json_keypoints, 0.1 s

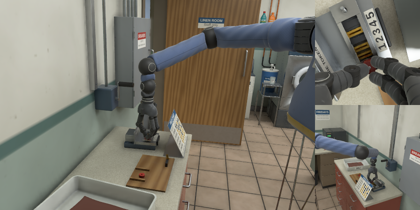R 702 -507 87, 1 0 -100, -82 57 -1, 0, tips 0 -9 172, 15 14 177, -15 14 177. Camera 676 745 650, -2 -95 -30, -100 1 3
{"arm": {"points": [700.5, -507.2, 206.8, 709.9, -512.7, 86.8, 693.2, -501.1, 86.7], "thumb": [0.0, -8.6, 171.9], "index": [15.2, 14.5, 176.7], "middle": [-15.2, 14.0, 176.9]}}

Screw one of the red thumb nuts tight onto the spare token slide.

{"arm": {"points": [699.8, -507.8, 204.1, 705.5, -516.1, 84.1, 695.3, -498.9, 84.1], "thumb": [0.0, 19.0, 154.7], "index": [15.2, -12.7, 162.7], "middle": [-15.2, -13.3, 162.5]}}
